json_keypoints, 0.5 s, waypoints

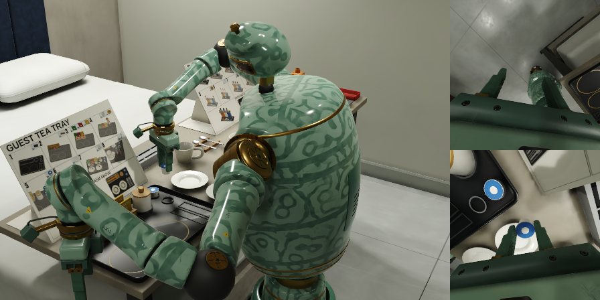R 480 -190 74, 1 -1 -100, 82 -57 2, 34. L 329 531 198, 0 0 -100, 38 -93 0, 70. Base. Camera -199 1261 903, 28 -85 -44, -95 -31 0
{"right": {"points": [478.8, -188.5, 193.9, 457.8, -174.6, 73.5, 502.3, -205.8, 74.4]}, "left": {"points": [328.8, 531.7, 317.6, 345.8, 489.8, 197.7, 311.8, 573.0, 197.5]}, "base": [0.0, 0.0, 0.000]}

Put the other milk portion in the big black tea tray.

{"right": {"points": [435.1, -98.3, 173.7, 414.9, -92.9, 53.5, 457.7, -105.1, 54.0]}, "left": {"points": [328.7, 532.0, 317.4, 345.8, 490.0, 197.6, 311.8, 573.3, 197.2]}}
